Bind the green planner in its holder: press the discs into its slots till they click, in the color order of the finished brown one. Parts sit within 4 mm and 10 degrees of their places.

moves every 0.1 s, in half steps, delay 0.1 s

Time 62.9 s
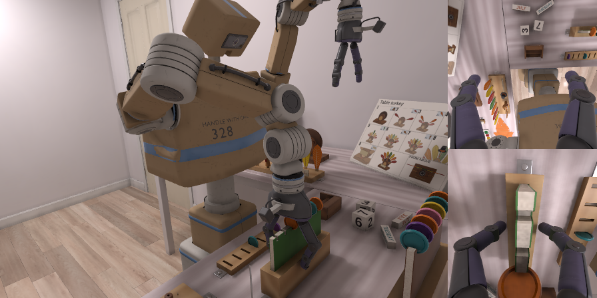C515 R524591384500600500429500571049t500467646i500533647e476494379 L582508458500600500429500429126t500575646i500426647e555452509

R494522502
hold
R496516501
R497496502
R499466503
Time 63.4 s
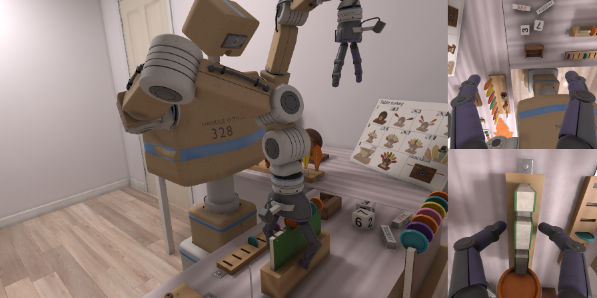C515 R524591384501600500429501571049t500467646i500533647e476495379 L582508458500600500429500429126t500575646i500426647e556452508

R502430503
R502404506
R500410507
R499430506
R499462503
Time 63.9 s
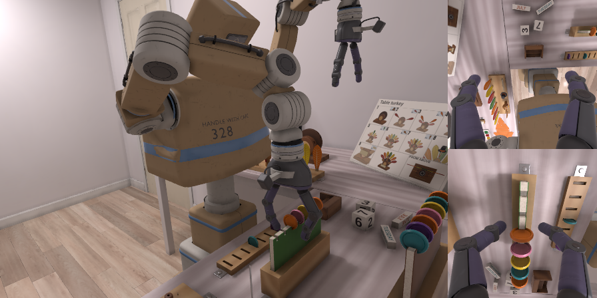C515 R525573384501600500429501571049t500467646i500533647e473486381 L582508458500600500429500429126t500575646i500426647e555452509

R499486503
Re506496506
hold
hold
Rt500505500i500495500
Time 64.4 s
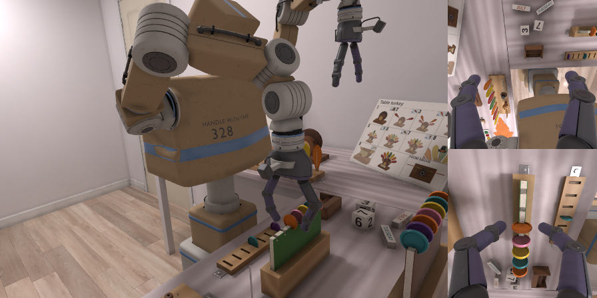C515 R525570384500600500429500571049t500467646i500533647e473482383 L582508458500600500429500429126t500575646i500426647e555452509

hold
Ri500495500
Rt500505500i500495500
Rt500505500i500495500
Ri500495500
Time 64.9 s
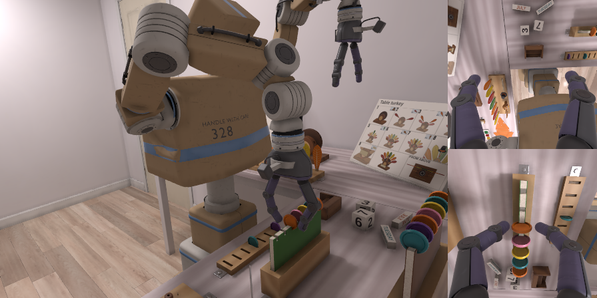C515 R525571384500600500429500571037t500473646i500527647e473482383 L582508458500600500429500429126t500575646i500426647e555452509

Rt500505500i500495500
Rt500505500i500495500
Rt500499500i500498500
Rt500502499i500494498
Rt500505498i500491497
R498494501
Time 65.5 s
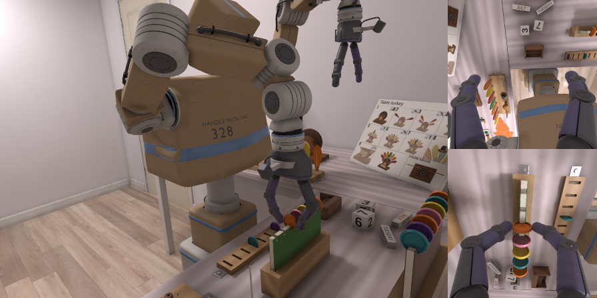C515 R525571384500600500429500571029t500476646i500522647e473482383 L582508458500600500429500429126t500575646i500426647e555452509

R498490501
hold
R499494503
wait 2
R499500503t500503499i500496499
R498498504t500499500i500499500
